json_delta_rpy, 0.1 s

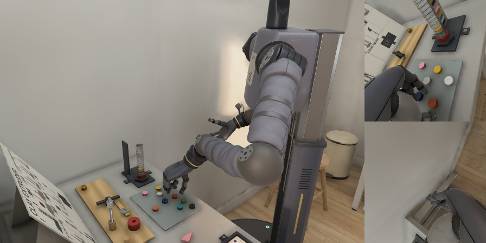R 272 -201 95, 94 32 11, 20 -25 -95, 96, tips 15 -12 123, 21 106 124, 4 106 125, -13 107 122, -28 104 102. L 383 219 36, 1 0 -100, -100 -4 -1, 18, tips 15 -24 124, 15 -70 126, 7 -44 74, -10 -40 66, -21 -39 60. Base. Camera 279 1027 638, 9 -92 -38, -100 -10 0

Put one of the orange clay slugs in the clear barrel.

{"left": {"position": {"x": 0.0, "y": -0.1, "z": -3.6}}}
